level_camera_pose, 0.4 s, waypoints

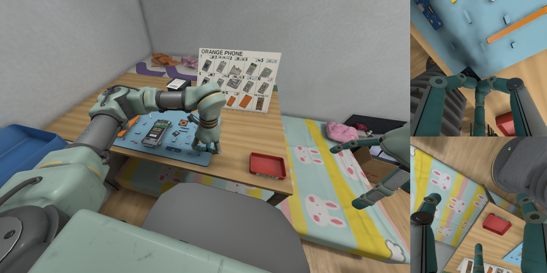R 376 303 141, 0 100 0, -97 0 26, 142, tips 0 -82 147, 71 41 147, -71 41 147. L 9 452 327, -1 100 0, 24 0 97, 4, tips 0 6 131, 12 -5 132, -11 -3 132. Base. Camera 500, 0 75 66, 100 0 0
R594576285500600500403500526142t500500500i500500500m500500500 L502613332499600500524500597004t500500500i500500500m500500500 B500500500

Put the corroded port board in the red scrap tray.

L548613320500600500523500597000t500499500i495501497m505501497
